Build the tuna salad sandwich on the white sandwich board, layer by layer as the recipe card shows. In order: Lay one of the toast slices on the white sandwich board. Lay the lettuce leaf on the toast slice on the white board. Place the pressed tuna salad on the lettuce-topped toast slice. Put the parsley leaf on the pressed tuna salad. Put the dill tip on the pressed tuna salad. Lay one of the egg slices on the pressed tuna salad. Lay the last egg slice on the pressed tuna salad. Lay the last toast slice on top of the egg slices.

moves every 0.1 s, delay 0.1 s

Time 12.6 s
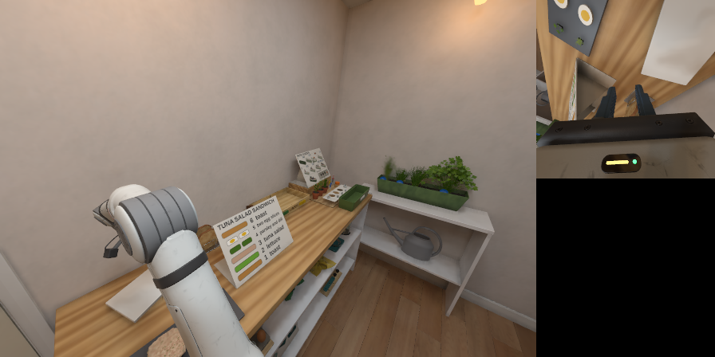C521 R403625384530591528405525520031e456542311

R506515560515518500500
R506515560516517501500
R506514560516517502500
R506515560517516503500
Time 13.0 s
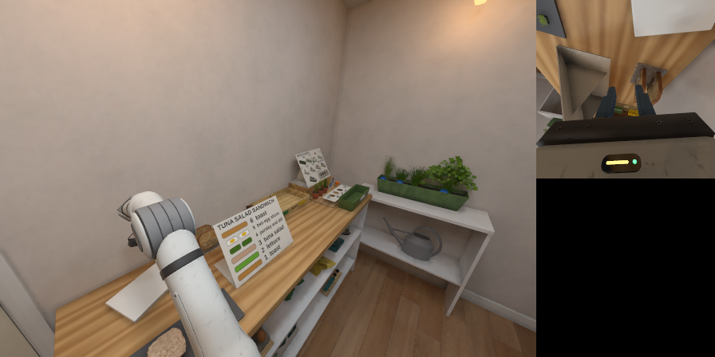C521 R405630407538585536413519546031e448554325

R507518558517515503500
R509523547513511502500
R510527535509506502500
R509525522
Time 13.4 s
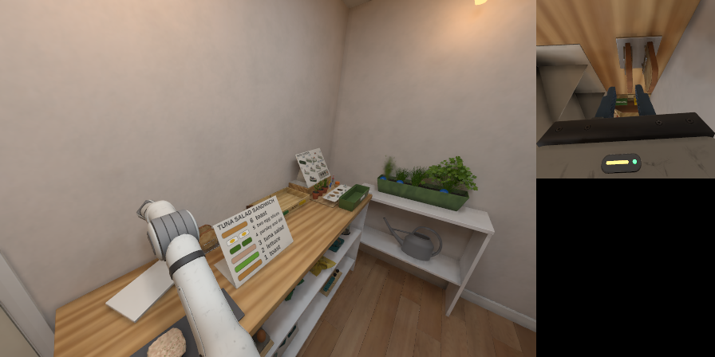C521 R409639431544578544425504567031e444569338

R507519511
R503510504501500500500
hold
hold
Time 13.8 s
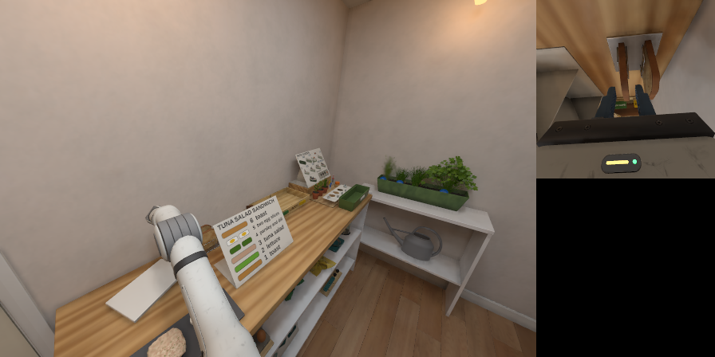C521 R411647438544577547427500568031e443574342

hold
R506506504
R511513509500500500497
R513517511
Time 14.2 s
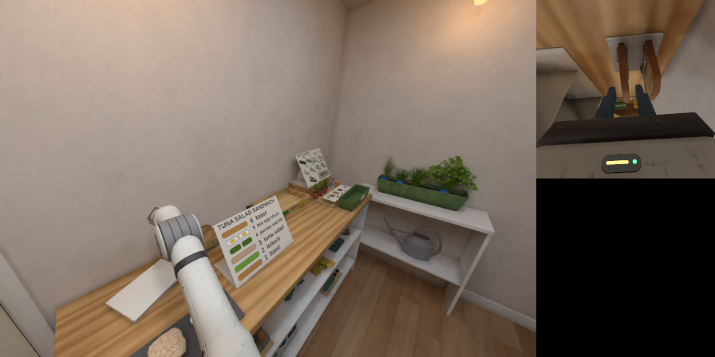C521 R413649439544577547427500568031e444574343

R511515510
R507509505500499500497
hold
hold
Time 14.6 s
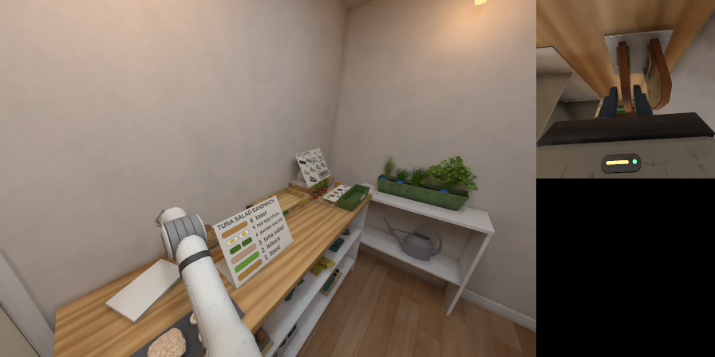C521 R417654442544577547427500568025e445577346

R500499500500500500497
R500500500
R500500500500500500497
hold
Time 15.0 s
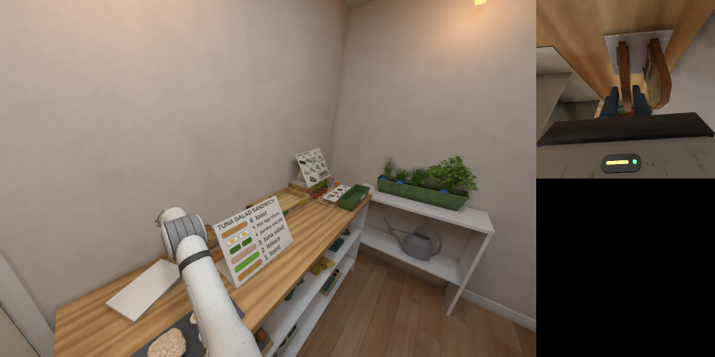C521 R417654442543577547426500568019e445576346

R500499500500500500497
hold
R500500499500500500497
hold
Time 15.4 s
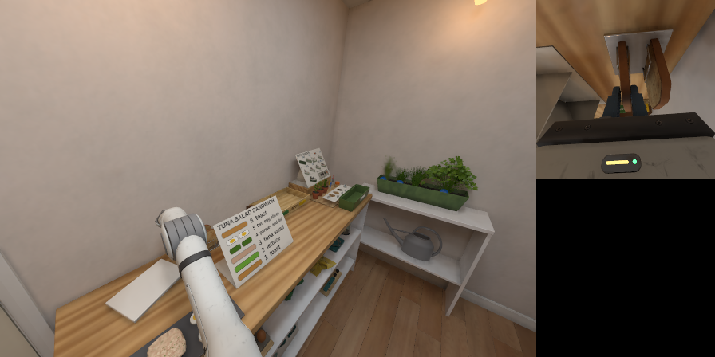C521 R417654442544577547426500568013e445576346

R500500500500500500497
hold
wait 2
R501489500
R500476499
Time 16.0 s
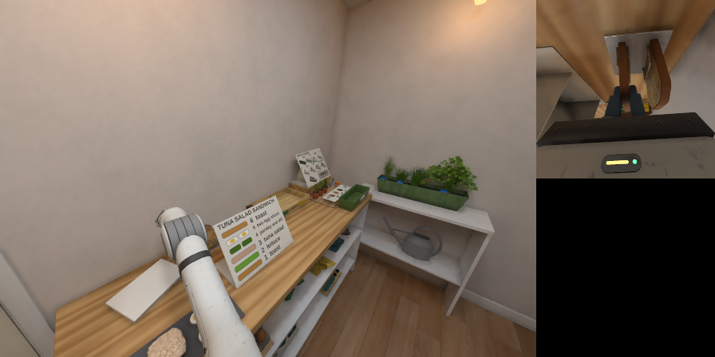C521 R417654442544577547426500568012e445576346

R499462496500499502500
R496458492499497506500
R490471479497493516500
R484488466496490525500
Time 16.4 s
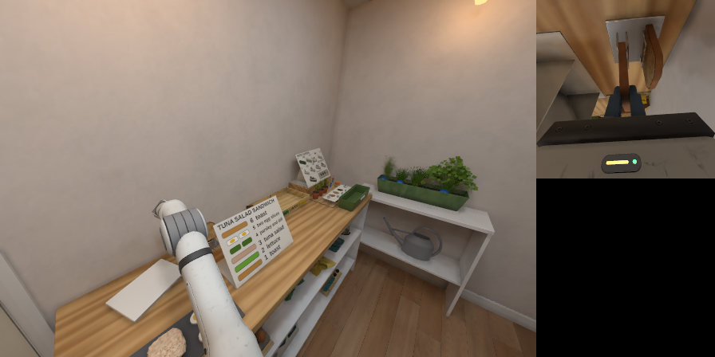C521 R416640440539579548425497566012e448569342

R481497459497491530500
R479501458499493532500
R478502458501496533500
R478501457503498533500
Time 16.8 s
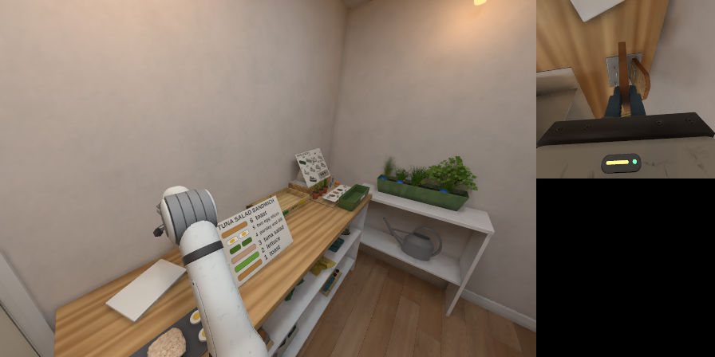C521 R409637427504588547423472557012e460549329

R477502456505501533500
R476504457506503531500
R480504466505503522500
R486504477504504513500
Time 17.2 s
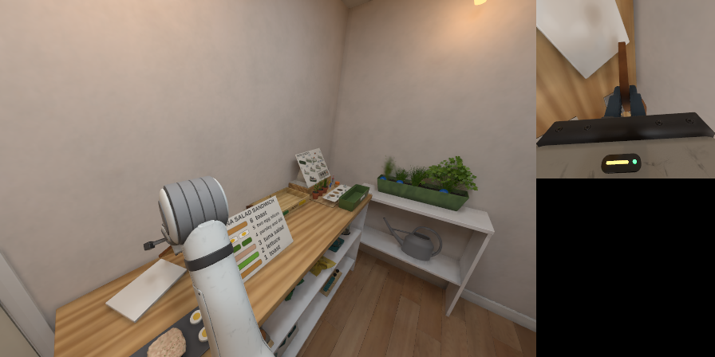C521 R398638406458573554449432553012e468539317

R488504483504504509500
R488504484504503509500
R486504482506504510500
R480507475510506511500
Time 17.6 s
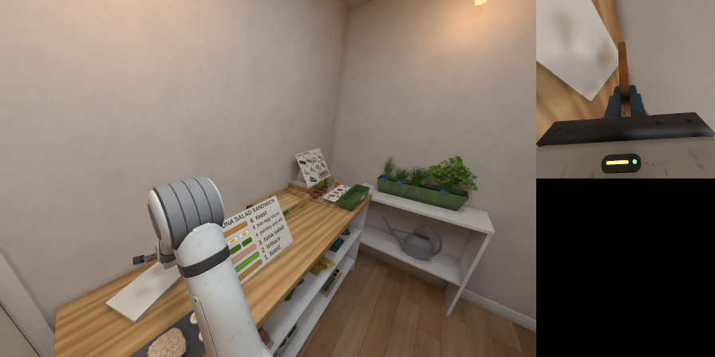C521 R393640399451563560462422550012e467538313

R475512469514509510500
R476517469516510508500
R481521475515510505500
R487526484511507502500
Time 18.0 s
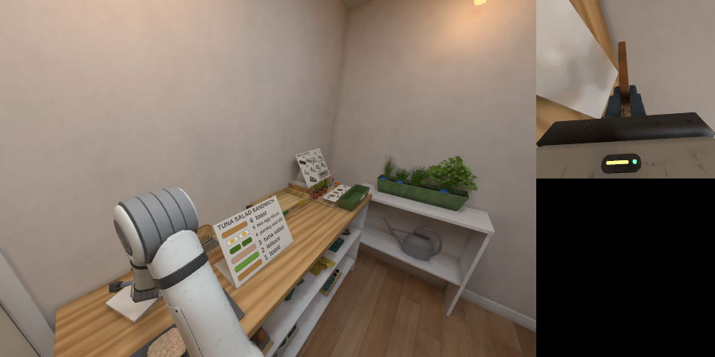C521 R383645386451541576481409537012e454543311

R492527493507504501500
R496524499
R498517500501500500500
R500508500
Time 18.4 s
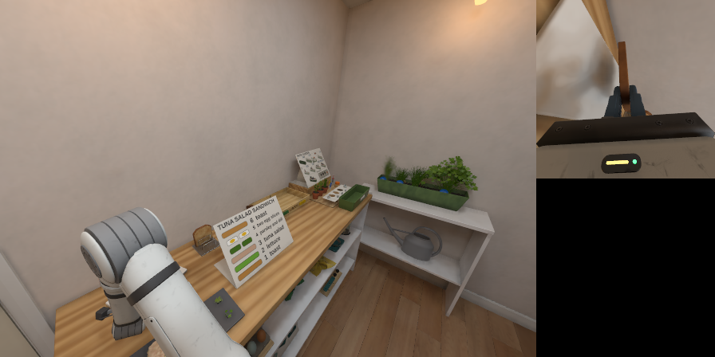C521 R379655381456531584486405528012e439553312

hold
hold
R500499500
hold
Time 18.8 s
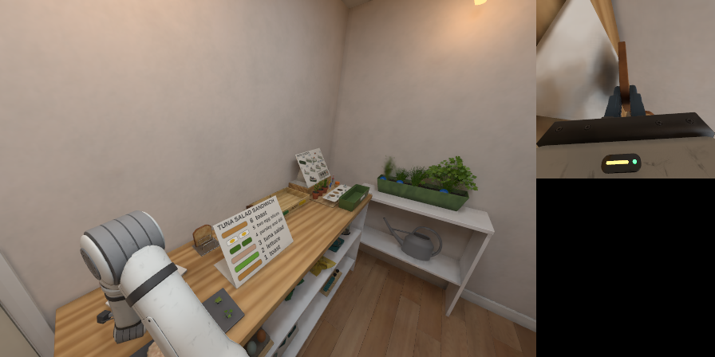C521 R379658381456531584485405527012e438555313

R500500500500500500494
R499504502500500500494
R499509505500500500540
R499508504500500500540
R500504502500500500540
R500500500500500500533
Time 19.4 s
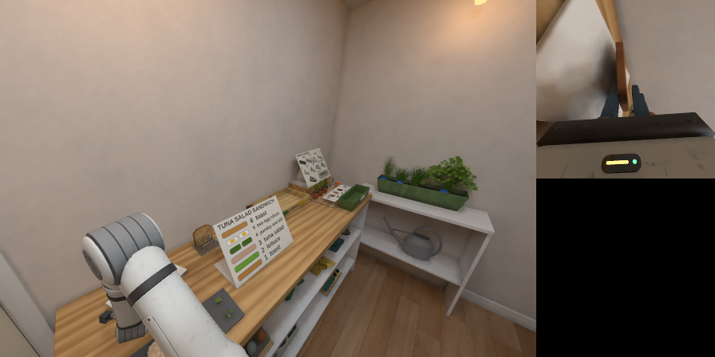C521 R378661383456531584485405528020e436557314

hold
hold
hold
hold
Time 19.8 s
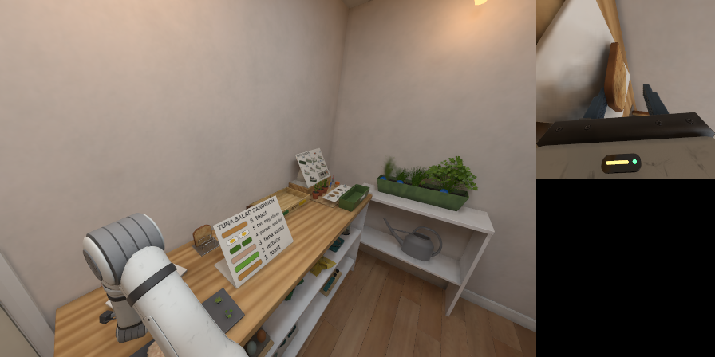C521 R378661383456531584485405528057e436557314

hold
R501501499495500498500
R501501499490500495500
R501501498487500493500
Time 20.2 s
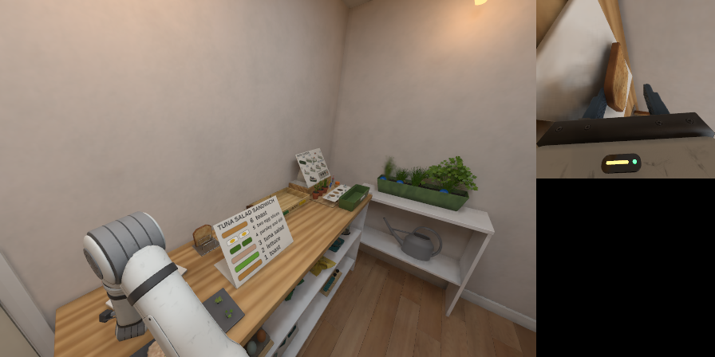C521 R378662383456534583484406530057e437556314

R502502497485500492500
R503502495486500492500
R504502494487500493500
R504502492489500494500
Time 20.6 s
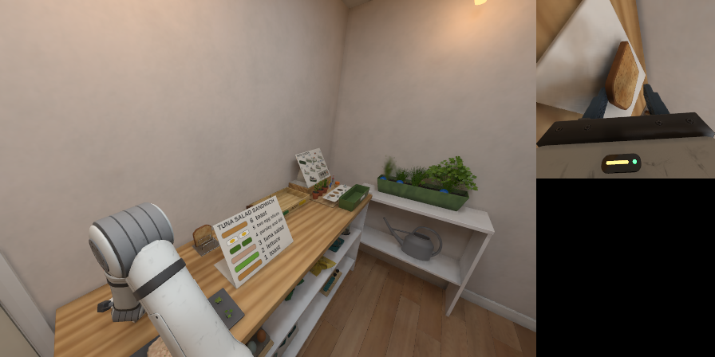C521 R379662381462557573473418550057e443551312

R504502491491500496500
R503501493494500498500
hold
hold
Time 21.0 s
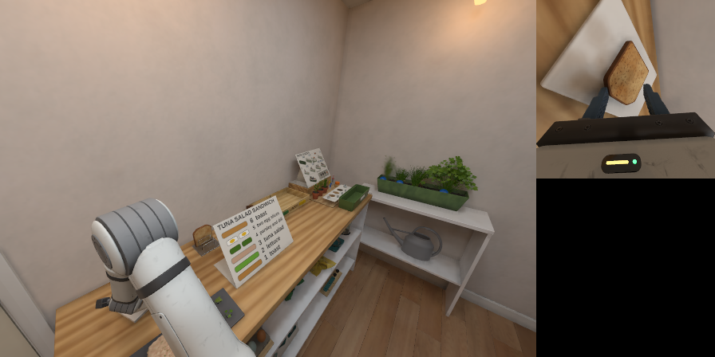C521 R381663378465567566469426559057e446548311

hold
R501493499500500499500
R501484498
R502474494499499500500
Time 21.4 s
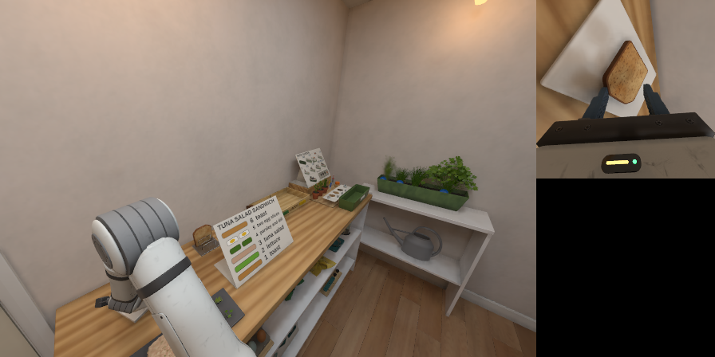C521 R381661378466567566469426559057e447547310

R505470487496498501490
R511479472488496502500
R517493456481493503500
R520503448478491504500
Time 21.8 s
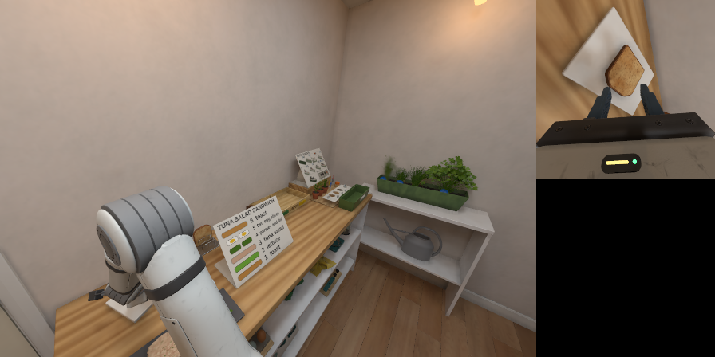C521 R384652369461574555467433566047e457539304

R521508445476491504500
R523511440473492504500
R525511435470492505500
R526510433469492505500
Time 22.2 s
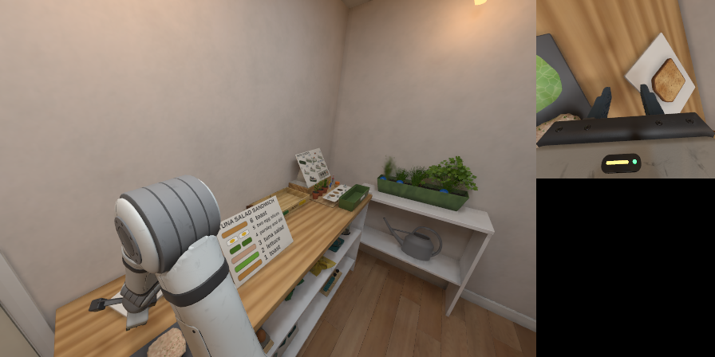C521 R392654347452584525462454580047e469533299

R525510435469493504500
R518516442471495503500
R510524451476496502500
R501526470486497501500
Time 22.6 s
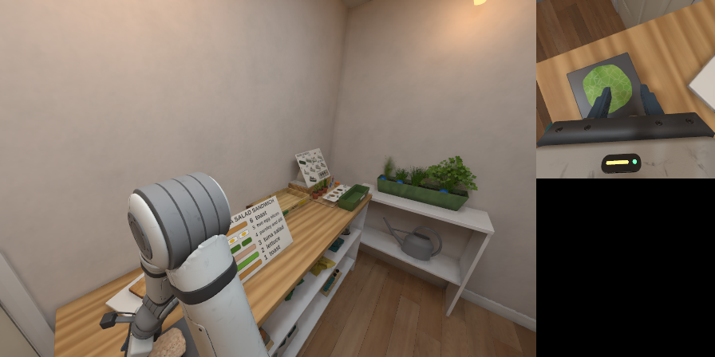C521 R401659320446582483456489589047e472532299

R496523486494499500500
R497514495
hold
hold
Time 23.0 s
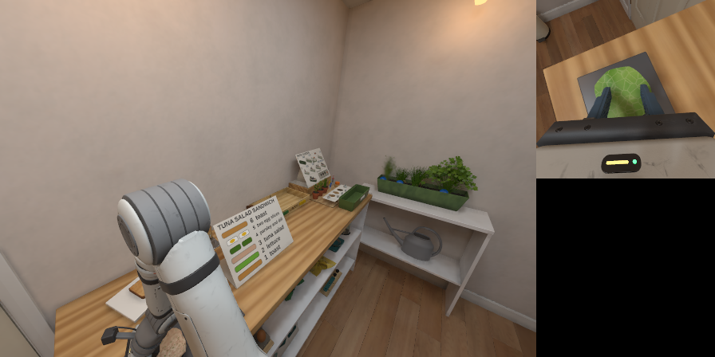C521 R401668312445579472454500589047e464537305

hold
R499503495
R497505491
R497507491
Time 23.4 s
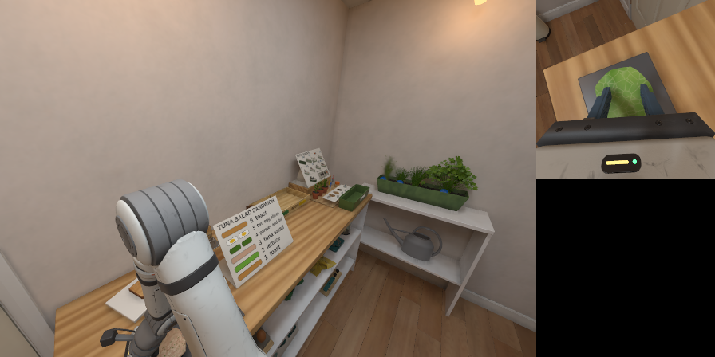C521 R401668311445579472454500589047e463537305

R499508494
R500509497
R500508500
R500507500
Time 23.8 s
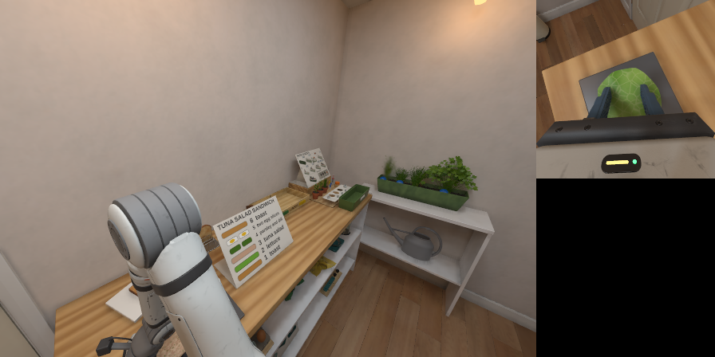C521 R400671308445579472454500589047e459538305

hold
hold
R500505500
R500503500500500499494
hold
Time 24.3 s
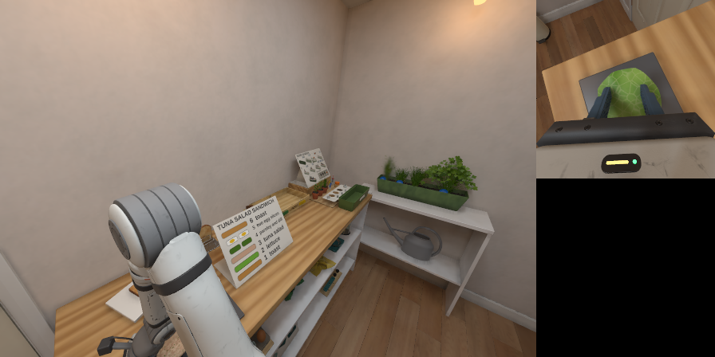C521 R400671308445578471454500589047e459538306

hold
R500503500501500499494
hold
R500503500500500499494
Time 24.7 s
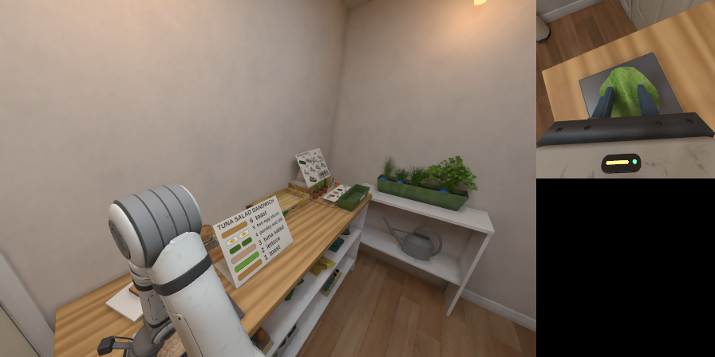C521 R400671308445578471454500589038e459538306

hold
R499503501500500499494
hold
R499503500500500499494
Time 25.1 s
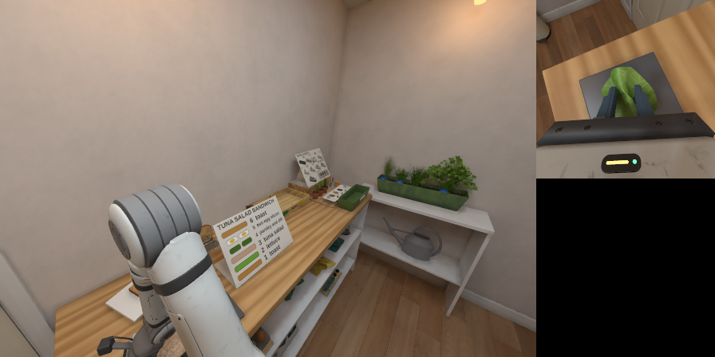C521 R400671308445578471454500589027e459538306

hold
R500503500501500500494
hold
R500503499500500499495
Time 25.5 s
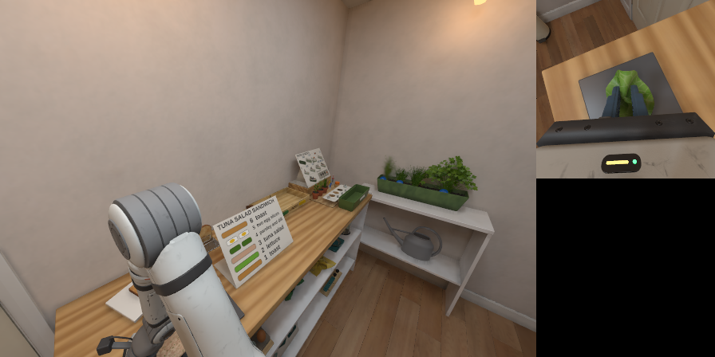C521 R400671308445578471454500589017e459538306

hold
R499503501500500499497
hold
R500503500500500500497
